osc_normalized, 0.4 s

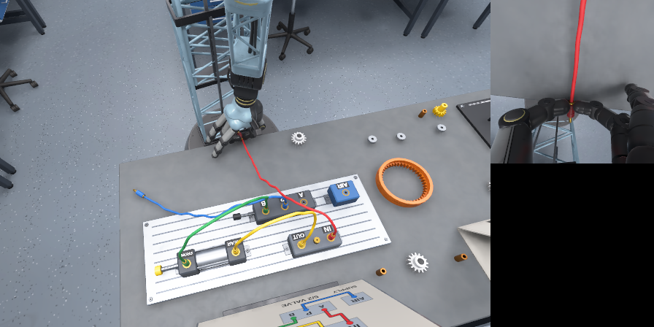R 386 -91 13, 0 -11 -99, 0 -99 11, 4, tips 0 -16 158, 30 101 174, 0 11 160, -30 102 173. Base. Camera 906 -273 781, -48 18 -86, 37 93 -2

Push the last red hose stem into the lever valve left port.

[0.300, 0.067, 0.399, 0.025, -0.107, -0.290, 1.00, 0.000, 0.000, 0.000, 0.000, -0.027, 0.011, 0.000, 0.000, 0.000, 0.000, -0.012, 0.005, 0.000, 0.000, 0.000]
